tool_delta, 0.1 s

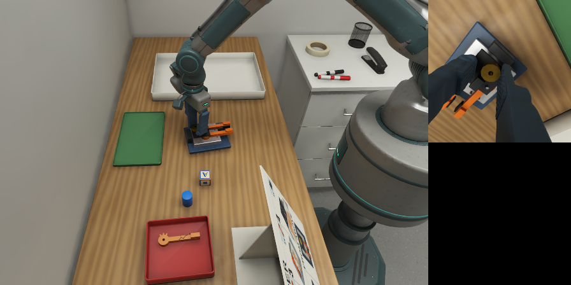R -50 670 714, -1 100 0, -63 -1 77, 33. Base. Camera 736, 2 73 69, 100 -3 0

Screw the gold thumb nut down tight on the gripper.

R508502499500500438500
